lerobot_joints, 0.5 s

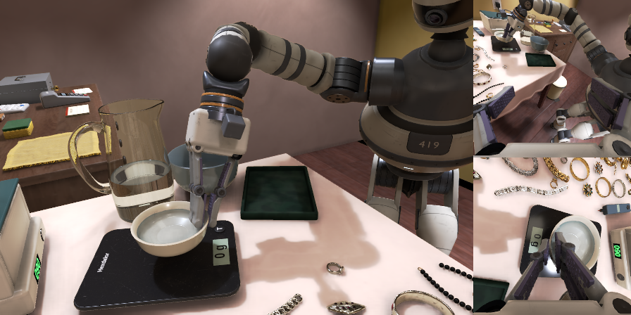R joints 153 47 54 79 -79 -63 167, 599 -342 84, 46 -3 -89, 56 -76 32, 10. L joints 150 66 77 102 -14 -72 134, 363 132 232, -15 -90 -40, -96 3 28, 120. Torso joints 349. Camera 958 -128 352, -84 -37 -40, -38 92 -5
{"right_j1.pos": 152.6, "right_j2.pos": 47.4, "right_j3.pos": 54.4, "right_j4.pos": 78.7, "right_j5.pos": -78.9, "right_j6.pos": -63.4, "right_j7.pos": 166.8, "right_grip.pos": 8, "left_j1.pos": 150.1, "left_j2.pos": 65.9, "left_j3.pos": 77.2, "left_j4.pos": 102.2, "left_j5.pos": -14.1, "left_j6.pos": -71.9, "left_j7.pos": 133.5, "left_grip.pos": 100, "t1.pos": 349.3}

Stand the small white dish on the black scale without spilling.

{"right_j1.pos": 148.2, "right_j2.pos": 45.0, "right_j3.pos": 53.7, "right_j4.pos": 71.3, "right_j5.pos": -81.4, "right_j6.pos": -61.6, "right_j7.pos": 171.2, "right_grip.pos": 0, "left_j1.pos": 150.2, "left_j2.pos": 65.9, "left_j3.pos": 77.3, "left_j4.pos": 102.2, "left_j5.pos": -14.0, "left_j6.pos": -72.0, "left_j7.pos": 133.6, "left_grip.pos": 100, "t1.pos": 348.6}
